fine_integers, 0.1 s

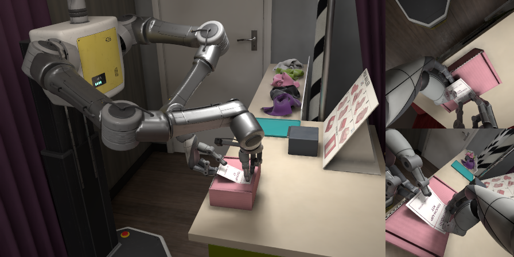R 681 -47 931, 0 0 -100, -14 99 0, 30, tips 15 28 134, 25 74 135, 7 73 135, -11 43 71. L 591 -59 948, 91 13 -40, 40 6 92, 16, tips 16 -35 134, 26 -70 133, 7 -63 135, -11 -45 66. Base. Camera 995 -1055 1581, -41 81 -41, 91 42 -7
68146,-4657,93115,-2243,31311,-3,2976,1481,2766,13399,2533,7392,13520,710,7330,13490,-1089,4344,7138,59073,-5914,94802,14129,16349,10661,1602,1591,-3453,13421,2602,-7003,13344,660,-6347,13474,-1080,-4494,6574,0,0,0

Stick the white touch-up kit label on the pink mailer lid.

68128,-4648,92505,-2272,31340,75,2990,1478,2848,13404,2530,7384,13520,710,7516,13591,-1062,4349,7129,59005,-5927,94716,14149,16356,10656,1548,1597,-3594,13423,2602,-6703,13544,662,-6675,13557,-1079,-4407,7034,0,2,-3
